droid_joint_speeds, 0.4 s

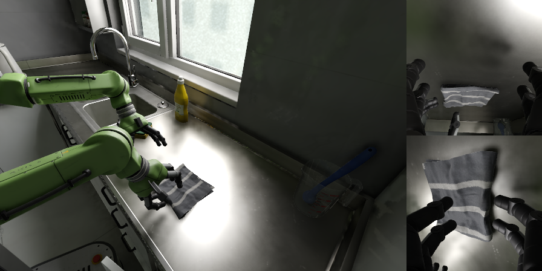R joints -16 -21 23 90 159 76 -21, 469 -83 49, 44 13 -89, -85 -24 -46, 53, tips 18 -35 146, 18 34 147, -18 34 146, -18 -34 147. L joints 1 -28 50 64 51 -89 -131, 458 103 51, 22 -40 -89, 88 48 0, 126, tips 18 72 147, 18 -72 146, -18 -72 146, -18 72 146. Torso joints 835. Camera 380 -439 513, 40 71 -59, 89 -46 5

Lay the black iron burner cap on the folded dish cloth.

[0.50, 0.42, 0.18, -0.36, 0.04, 0.78, -0.55, 0.15, 0.000, -0.056, 0.001, 0.000, 0.057, 0.001, 0.000, 0.055, 0.001, 0.000, -0.055, 0.001, 0.11, -0.15, 0.31, 0.03, -0.05, -0.45, 0.71, 0.00, 0.000, 0.000, 0.000, 0.000, 0.000, 0.000, 0.000, 0.000, 0.000, 0.000, 0.000, 0.000, 0.000]
